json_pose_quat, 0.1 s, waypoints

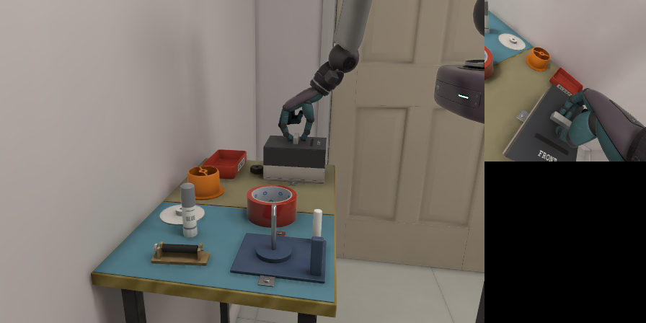R 430 -240 113, 0 0 -100, 99 -13 0, 21, tips 15 28 124, 24 64 125, 6 63 125, -10 40 66, -21 39 60. Camera 484 794 387, 9 -94 -32, -100 -9 -2
{"arm": {"position": [0.430, -0.240, 0.113], "rotation": [0.001, 0.753, 0.658, 0.000], "gripper": 0.021, "thumb": [0.015, 0.028, 0.124], "index": [0.024, 0.064, 0.125], "middle": [0.006, 0.063, 0.125], "ring": [-0.010, 0.040, 0.066], "little": [-0.021, 0.039, 0.060]}}

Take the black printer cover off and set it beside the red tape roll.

{"arm": {"rotation": [0.000, 0.751, 0.661, 0.001], "gripper": 0.010, "thumb": [0.015, 0.033, 0.124], "index": [0.024, 0.058, 0.125], "middle": [0.006, 0.057, 0.126]}}
